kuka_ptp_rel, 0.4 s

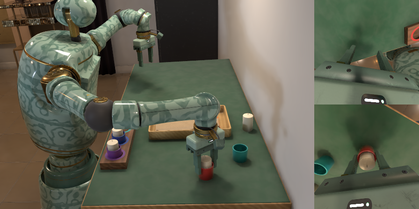R joints 111 57 -99 74 -118 104 -138, 595 -438 837, -1 0 -100, -85 -53 1, 49. L joints 135 66 -97 134 152 -117 71, 388 257 958, -1 -1 -100, -60 -80 1, 64. Torso joints 180. Base. Camera 507 -1266 1467, -5 90 -44, 100 2 -8

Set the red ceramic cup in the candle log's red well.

R: PTP_REL {A1 1.62, A2 0.07, A3 -0.28, A4 0.14, A5 -0.32, A6 1.74, A7 -0.79}
R: GRIP(43.4)
